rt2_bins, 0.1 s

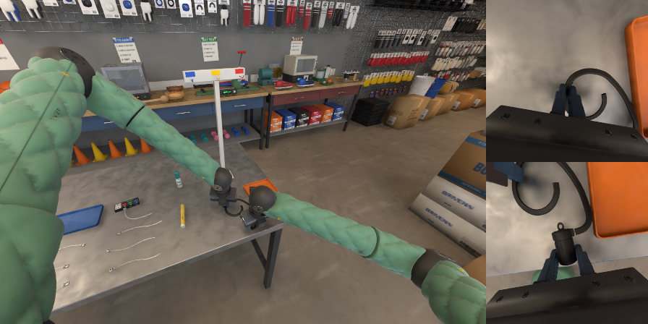R 606 91 21, 20 16 -97, 63 -77 0, 32. L 686 233 14, 25 4 -97, 16 -99 0, 7. Camera 149 23 657, 80 19 -57, 23 -97 0

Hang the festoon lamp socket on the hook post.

0 128 128 136 128 128 128 194 129 128 135 127 128 127 245
